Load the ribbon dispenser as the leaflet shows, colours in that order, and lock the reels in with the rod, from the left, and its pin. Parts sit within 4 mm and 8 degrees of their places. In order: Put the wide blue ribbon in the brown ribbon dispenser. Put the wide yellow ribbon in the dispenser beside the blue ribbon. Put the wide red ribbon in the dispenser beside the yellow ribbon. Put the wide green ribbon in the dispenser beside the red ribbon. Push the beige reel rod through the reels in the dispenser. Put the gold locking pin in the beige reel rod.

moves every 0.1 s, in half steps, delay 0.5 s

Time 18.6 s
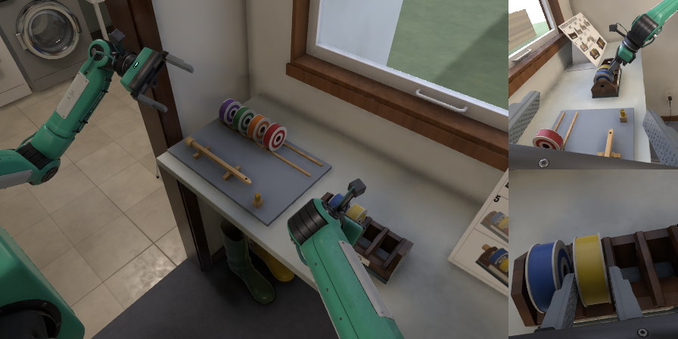C545 R545661374549570553573500432034e537613254 L450613438586519453450540423110e340663429

R445500592501502499500e504516619
R445500592
R445500589503500497500
R447502590
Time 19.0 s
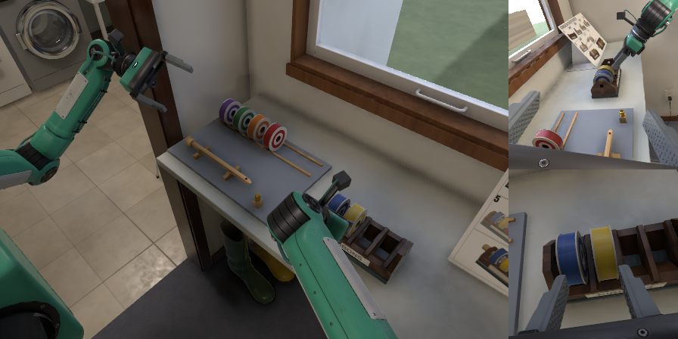C545 R534652374549569553573501432054e538610258 L449612437586519453450540423110e340663429

R447504590
R448502592501500499500e473508607
R448502592503500497500e467504604
R447500590
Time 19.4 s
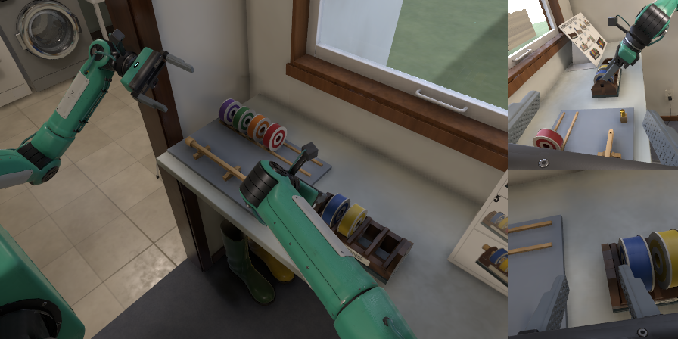C545 R523653394550568553573501431054e538614282 L450613438586519453450540423110e340663429

R447500590503498497500
R448500589
R450504588503500497500
R458508588
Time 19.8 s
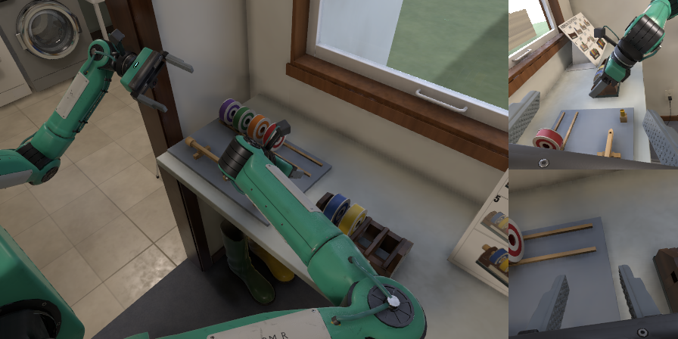C545 R512654414551567554573500431054e533616305 L450613438586519453450540423110e340663429

R470514583
R489518560e462502547
R505518533501498499500
R512510511
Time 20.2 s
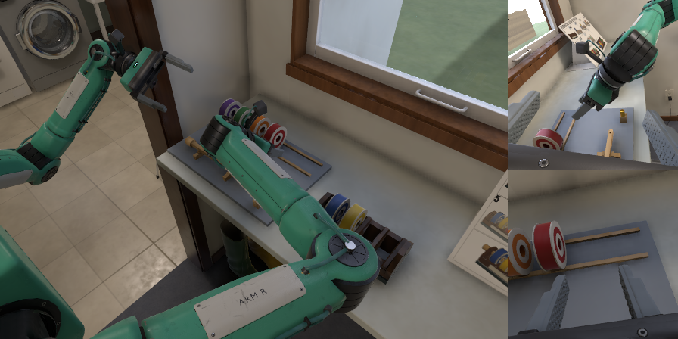C545 R501655434552566555573500431054e523618325 L449613438586519453450540423110e340663429

hold
hold
hold
R504506504
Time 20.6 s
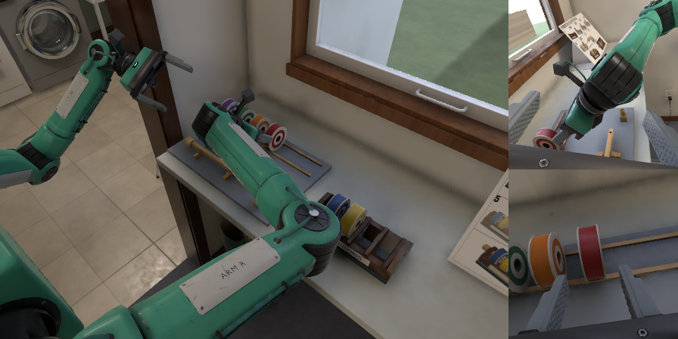C545 R498659448552565555573500431054e514619336 L449613438586519453450540423110e340663429

R512514511
R520522517
R524526521
R521524521
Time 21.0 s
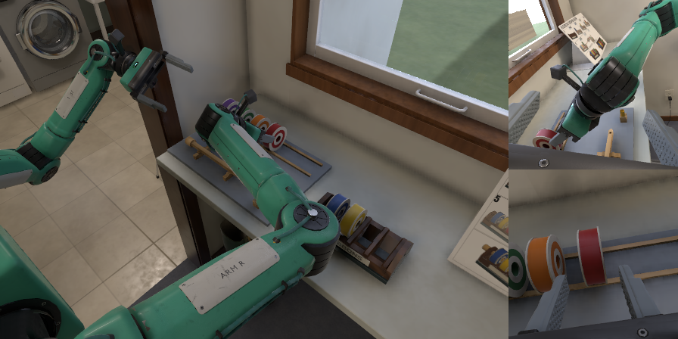C545 R499659448552565556573500432054e514619335 L449613438586519453450540423110e340663429

R516518515
R510508505
hold
hold
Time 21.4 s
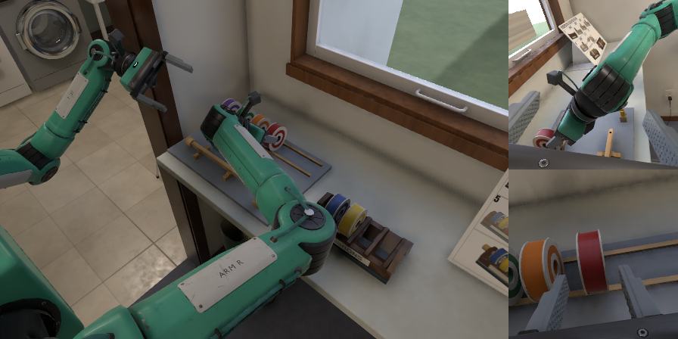C545 R502664452552565555573500432054e513621337 L449613438586519453450540423110e340663429

R500498497503502500462
hold
R500498497500500500500
hold
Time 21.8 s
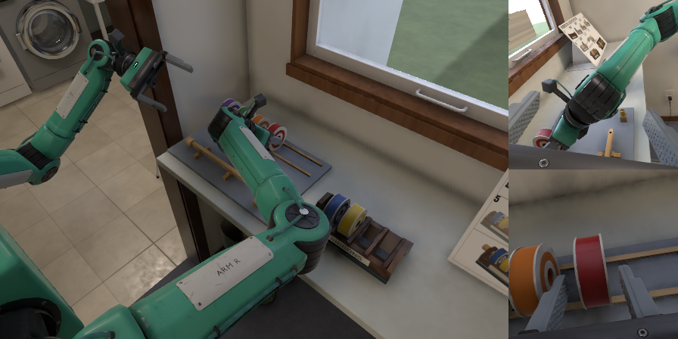C545 R505667455552565556573500432054e511622338 L449613438586519453450540423110e340663429

hold
hold
R498490494
R489476488
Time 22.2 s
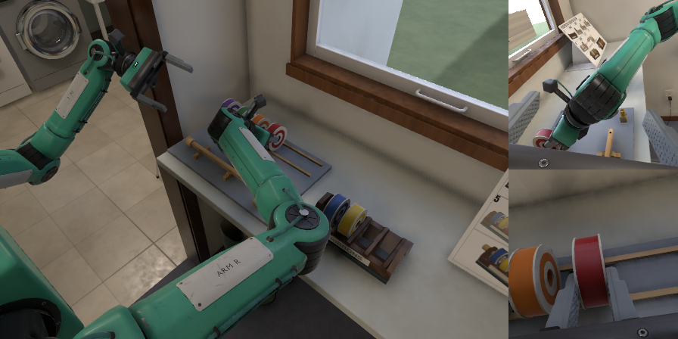C545 R505667455552564556573500431028e511622338 L449613438586519453450540423110e340663429

R485456474
R482436452
R498434432
R527450417499500501500
R552466411497500503500
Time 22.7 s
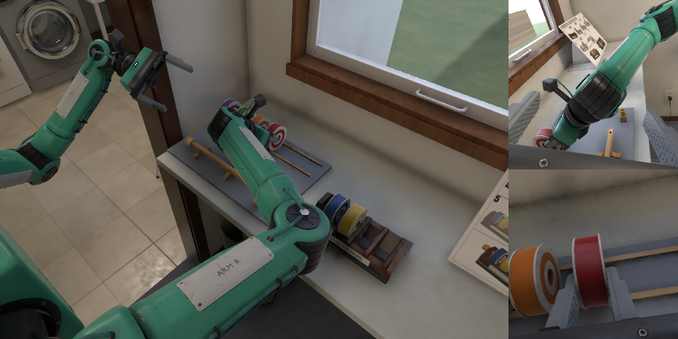C545 R504665454552565556573500431028e512622337 L449613438586519453450540423110e340663429

R561476409e556482415
R562480407
R564480406499500501500
R564480406497500503500
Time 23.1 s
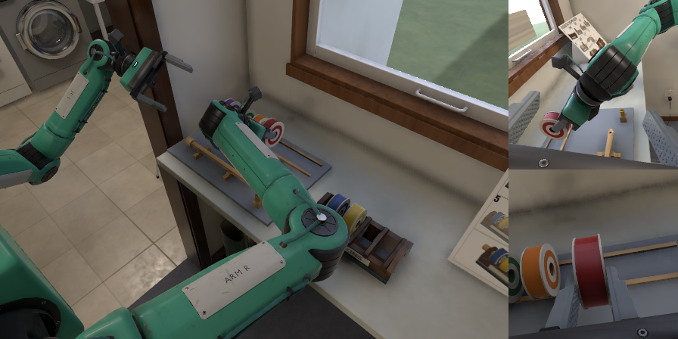C545 R504653441552565556573500432028e520617328 L449613438586518453450540423110e340663429

R563480409
R562480410499502501500e531480400
R562480410497502503500
R562478410
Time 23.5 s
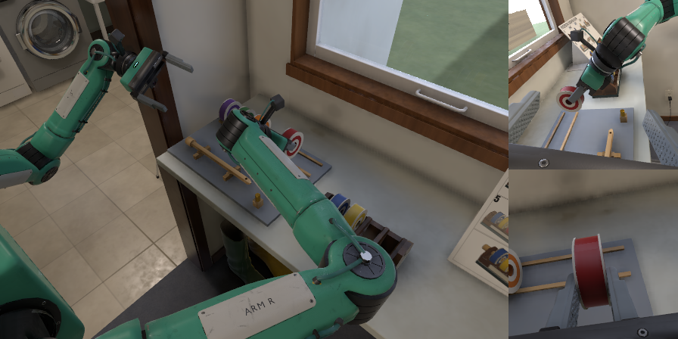C545 R517648422551566555573500432028e532614309 L449613438586519453450540423110e340662429

R562480407
R561480409499500501500
R562478410e500480401
R560478411499500501500e494478403
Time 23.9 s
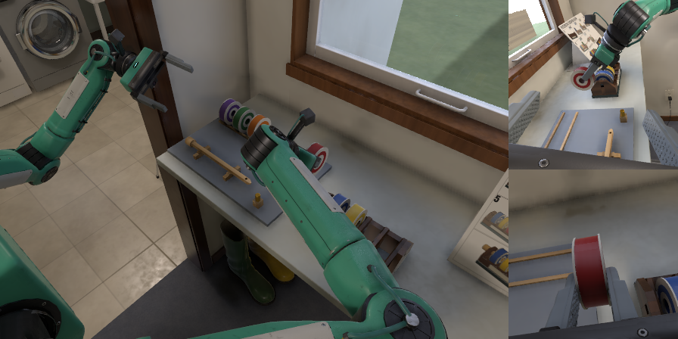C545 R530644403551567554573500431028e538610288 L450613438586519453450540423110e340663429

R560482411499500501500
R550504424499500501500
R534538445499500501500
R520554471
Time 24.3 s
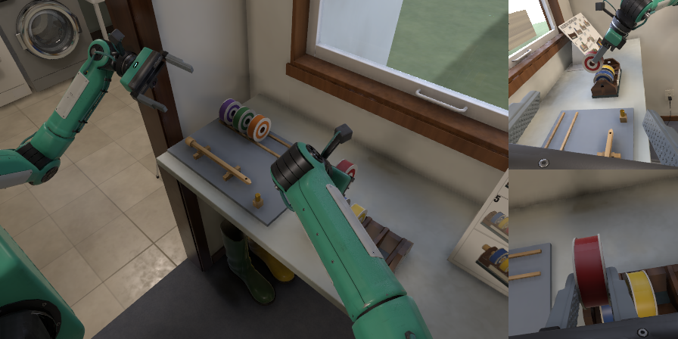C545 R543640384550568553573500431028e539607265 L450613438586519453450540423110e340663429

R506550489
R500532497
R497512500
hold
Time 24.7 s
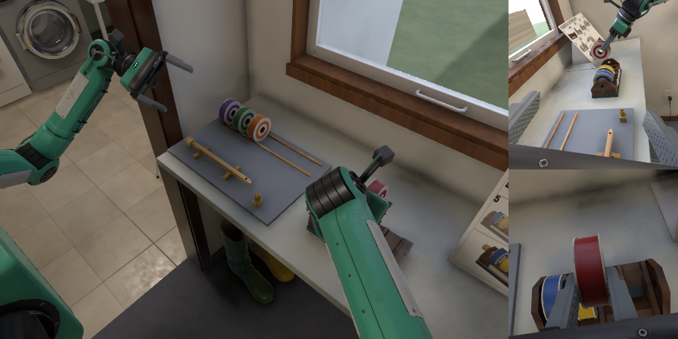C545 R554642369549570553573500432028e537606247 L450613437586519453450540423110e340662429

hold
hold
hold
hold
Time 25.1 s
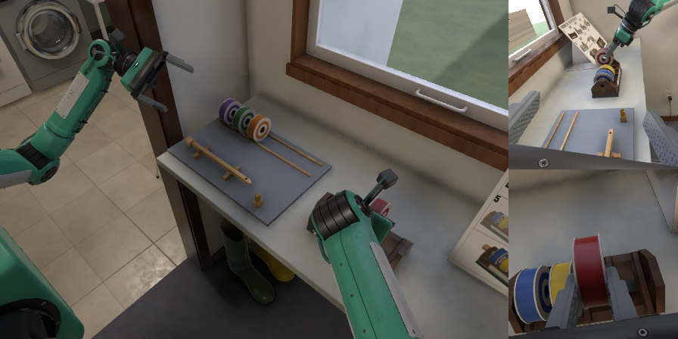C545 R555649367549570552573500431028e536608246 L450613438586519453450540423110e340662429

R497496500
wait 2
R497498500
hold
R496500498
R496510498
R499520499
R499532499
R499538499500498500500
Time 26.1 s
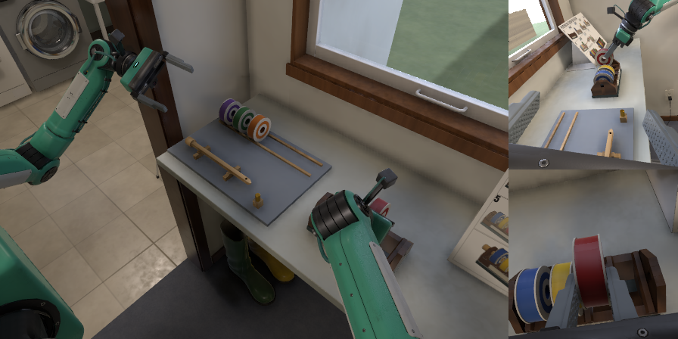C545 R555649368549570552573500431028e536608246 L450613438586519453450540423110e340662429

R497540500e501508504
R497536500
R497530500
R497524497
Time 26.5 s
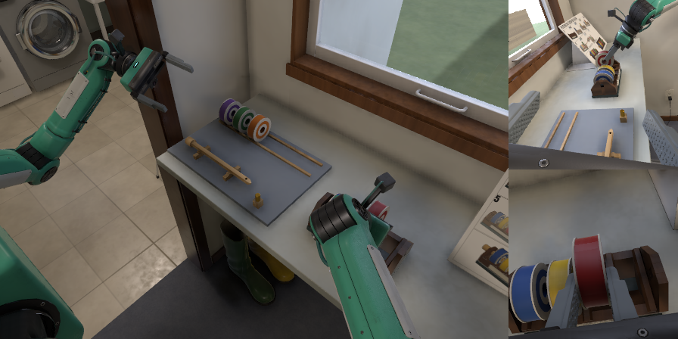C545 R555654368549570552573500431028e536610246 L450613438586519453450540423110e340662429

R499512499
hold
hold
hold
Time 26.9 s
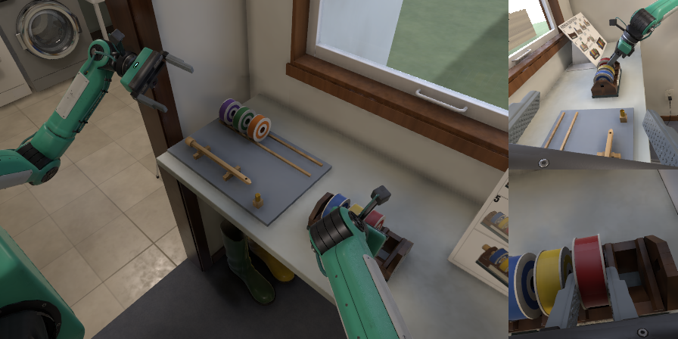C545 R555662368548570553573500432028e536611246 L450613438586519453450540423110e340663429

R497498500500500500510 L485504495498494504500
R496496498500500500506 L468508488495488507500
R488486489 L448514484494480511500
R479470479 L437518484492474515500
R461450468 L427522484489472518500
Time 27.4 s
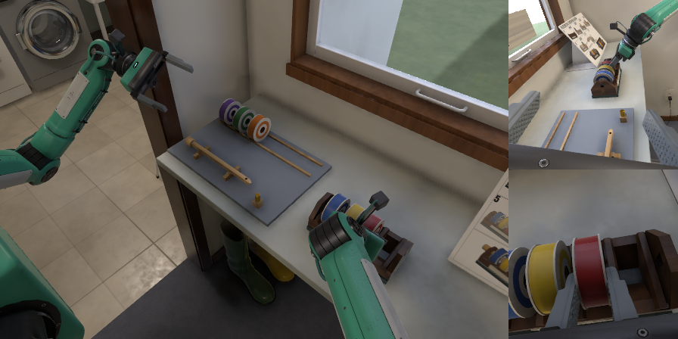C545 R555664368549570553573500432028e536612246 L450613438586519453450540423110e340663429

R446440470500500500520 L424524487488470519500
R434454510 L424526493488470519500
R430476557501500499500e520506579 L424526498490470519500e408482469
R430494587 L423528507490470519500
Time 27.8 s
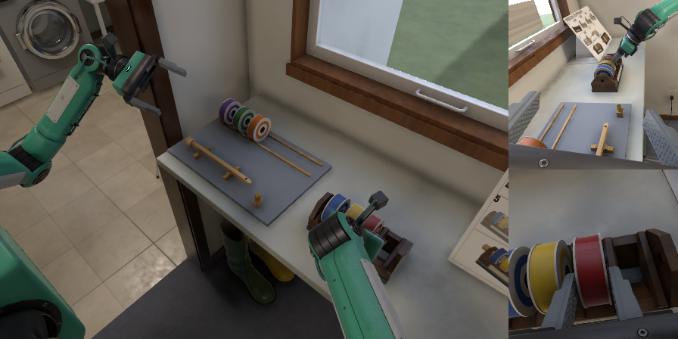C545 R553662366548570553573500432034e536611244 L442615436590523462456534417110e326663427

R434498591 L421526511489470518500
R434502588 L419524511488470519500
R434500588501500499500e500518623 L419524511489470521500
R435500590503500497500e493516621 L418524517490470519500
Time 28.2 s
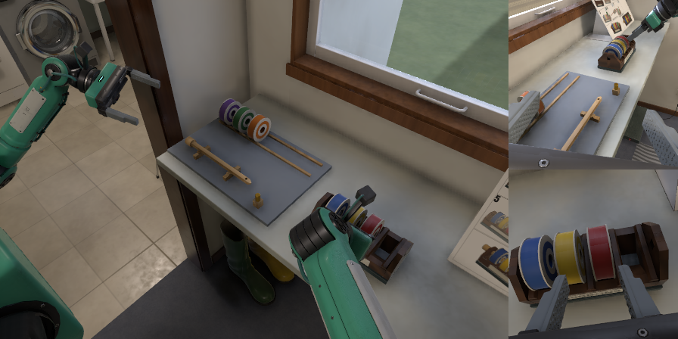C545 R542652365548569553573501432054e537610248 L426620433592533480472522406110e304660421

R437500591e486514620 L417526521490468519500
R435502590501500499500e478514619 L418526522489468521500
R435500590e471512617 L417524521489470521500
R435500590501500499500e465512611 L417524521488470519500
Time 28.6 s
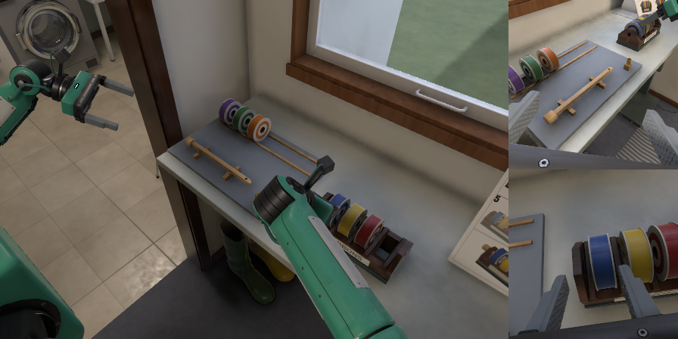C545 R528652384549569553573500432054e539614273 L410626436589545498492511401110e287655412

R437500588e460510605 L420524518489472518500
R437502588503500497500e453508604 L437518513492478515500
R438502587 L458512508494484511500
R437502588 L479506503
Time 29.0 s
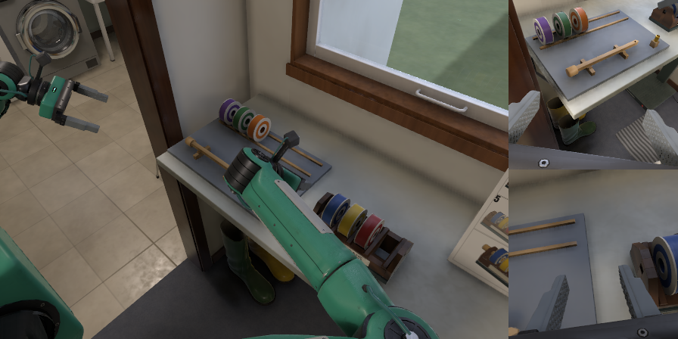C545 R515653404550568554573500432054e535617298 L393632441581557514514504401110e277654402

R437500588
R435500587501500499500 L500498497501500501500
R435500587503500497500
R437500588e426476582
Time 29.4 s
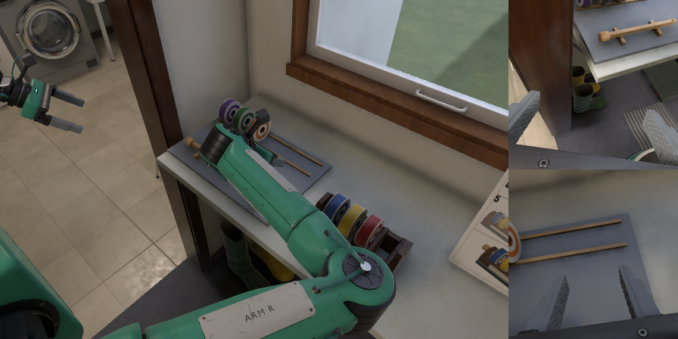C545 R501654424551567554573500431054e525619320 L378636445570567523531500405110e273654396

R440502589e422462580
R447504588503498500500e418472573
R456510582503498500500e419478562
R481514563e440486540
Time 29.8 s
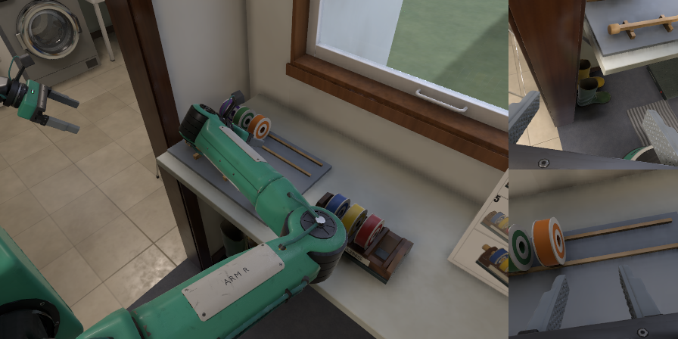C545 R488654443552566554573500431054e511619339 L376637445568569525534500406110e273654395

R504516537e465498521
R512512513e485506508
Re496504501
R502498496501500499500
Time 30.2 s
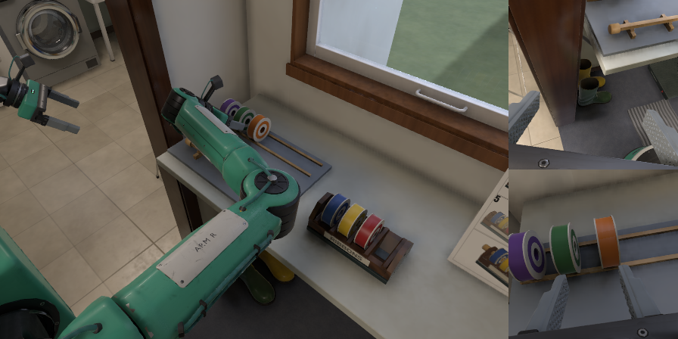C545 R475656463552565555573500431054e494613355 L376637445568569525534500406110e273654396

hold
hold
hold
hold
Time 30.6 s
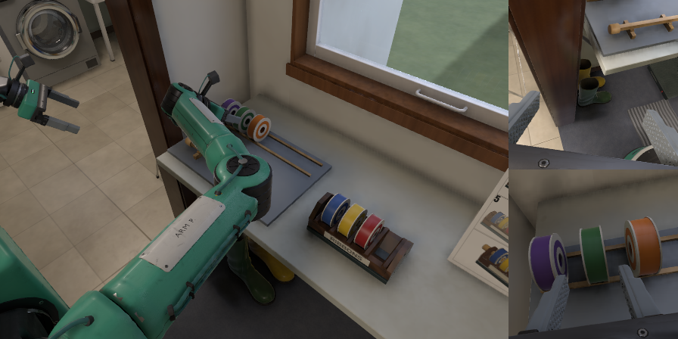C545 R475659470552565555573500432054e490613357 L376637445568569524534500406110e273654396

R502498496 L500496494
R503498495
hold
L502498496
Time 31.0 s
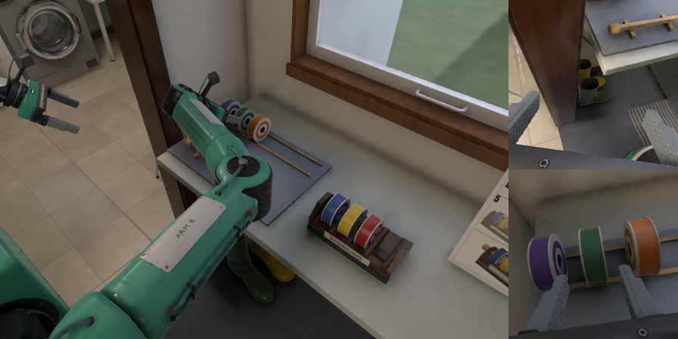C545 R475659470552565556573500432054e490613357 L376637445569569524534500406110e273654395

hold
hold
R507504505
R515514511
R520522517
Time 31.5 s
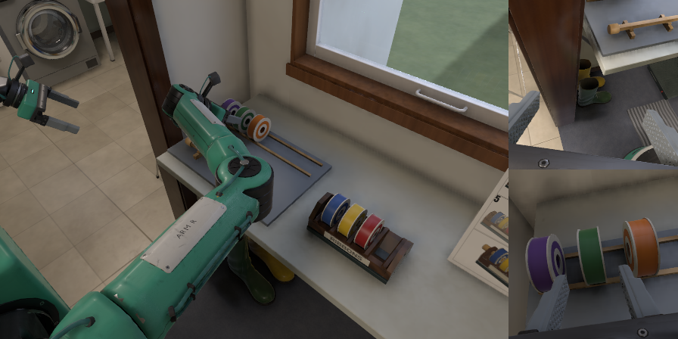C545 R475659470552565556573500432054e490613357 L376637445569569524534500406110e273654396

R521526521
R520524520
R518518514
R510508505
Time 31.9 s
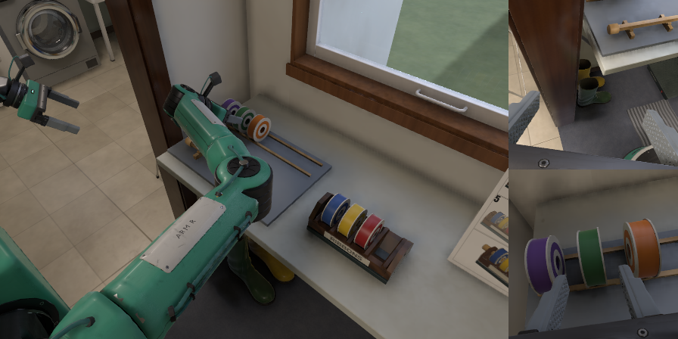C545 R477661472552565556573500432054e489614358 L376637445569569524534500406110e273654396

hold
hold
R500498497501500501462
hold
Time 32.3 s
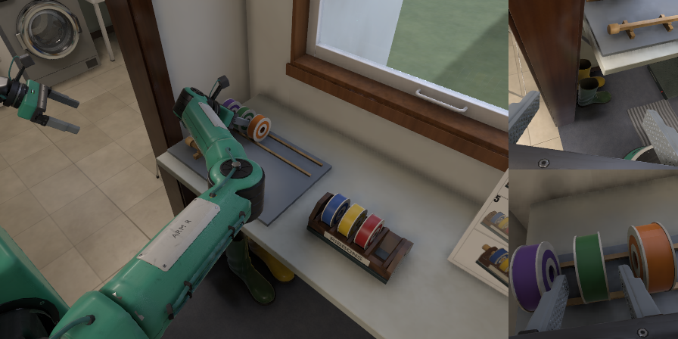C545 R481666476552565555573500431054e486616359 L376637445569569524534500406110e273654396

R500498497500500500500
hold
R499494496
R495484491
R488468484
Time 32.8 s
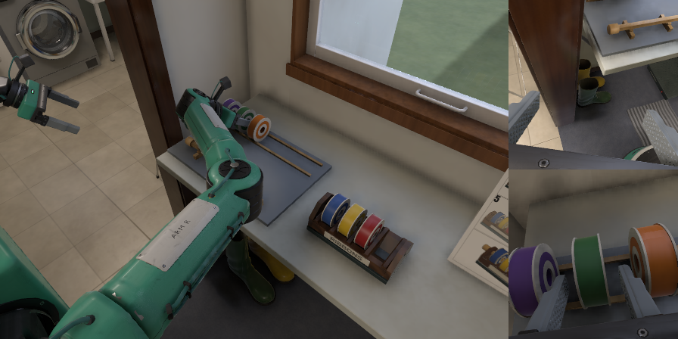C545 R481667476552565556573500432037e486617359 L376637445569569524534500406110e273654396

R476444470
R466424458
R468416449
R477418441
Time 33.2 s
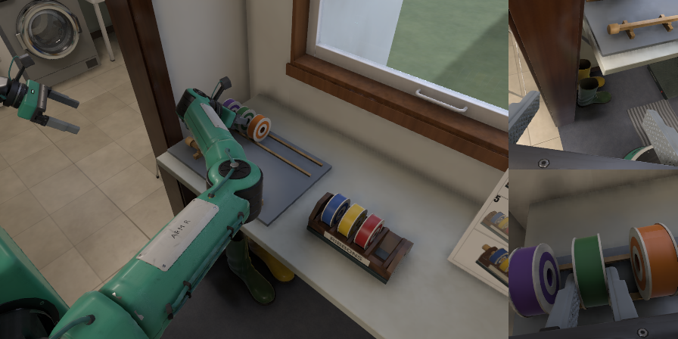C545 R481666476552565556573500432028e486616359 L376637445569569524534500406110e273654396

R510440430
R543464419499502501500
R566482415e579484438
R571490415499500501500
